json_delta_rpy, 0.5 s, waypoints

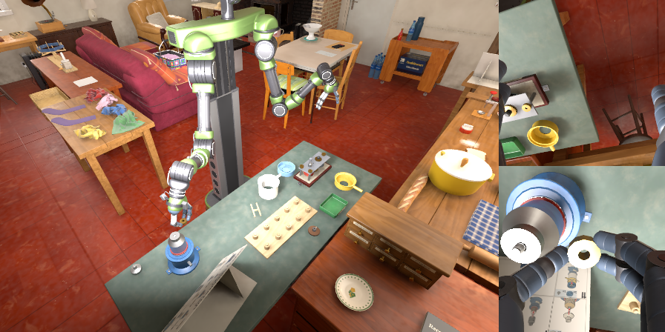R 437 -659 983, 0 0 -100, -38 93 0, 22, tips 0 -19 145, 12 19 147, -12 20 146. L 385 479 1067, 0 0 -100, 34 94 0, 126, tips 0 75 145, 12 -74 147, -12 -74 147. Base. Camera 1136 -902 1875, -56 51 -66, 69 72 -3

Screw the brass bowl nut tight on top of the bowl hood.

{"right": {"position": {"x": 22.7, "y": -62.7, "z": 7.3}, "rotation": {"roll": 0.2, "pitch": 0.1, "yaw": 3.8}, "grip": 0.05, "thumb": {"thumb_x": 0.0, "thumb_y": 4.7, "thumb_z": -1.2}, "index": {"index_x": 0.0, "index_y": -4.0, "index_z": -0.9}, "middle": {"middle_x": 0.0, "middle_y": -3.8, "middle_z": -1.1}}, "left": {"position": {"x": 0.1, "y": -0.6, "z": 0.2}}, "base": {"forward": 0.0, "left": 0.1, "turn_left": 0.0}}
